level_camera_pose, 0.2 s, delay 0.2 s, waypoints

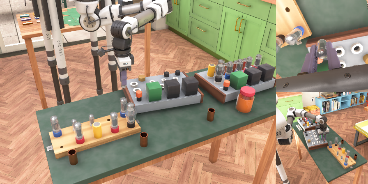R -69 578 987, -1 100 -1, -26 0 97, 19. Base. Camera 729, -1 54 84, 100 1 0
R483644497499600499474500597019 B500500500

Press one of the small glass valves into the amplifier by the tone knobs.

R500645515500600500474500597000 B499500500
